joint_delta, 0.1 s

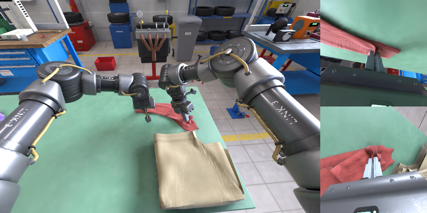R joints 103 -6 -132 69 -76 28 27, 560 -143 826, -13 -34 -93, -72 -61 33, 3. L joints 92 10 -107 89 -68 -35 -8, 652 87 826, 60 4 -80, -8 100 0, 3. Torso joints 649. Base. Head 0 45. Camera 131 0 1348, 71 0 -71, 0 -100 0

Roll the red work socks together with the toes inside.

R510574557615556390586499 L498500499500502498499497 B500500500
